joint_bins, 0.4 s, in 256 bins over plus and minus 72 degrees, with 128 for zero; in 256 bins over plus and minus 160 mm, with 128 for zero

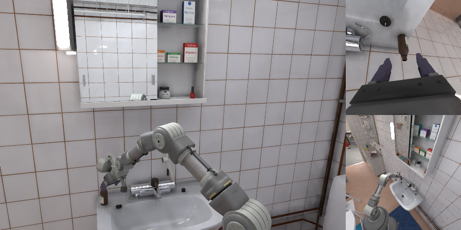R joints 14 53 -2 78 4 9 -4, 742 -185 134, 62 -17 -77, 25 97 -1, 67. Torso joints 145. Camera -65 647 784, 46 -86 -24, -88 -47 2

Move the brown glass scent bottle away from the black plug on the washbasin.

129 145 129 106 128 133 128 174 128
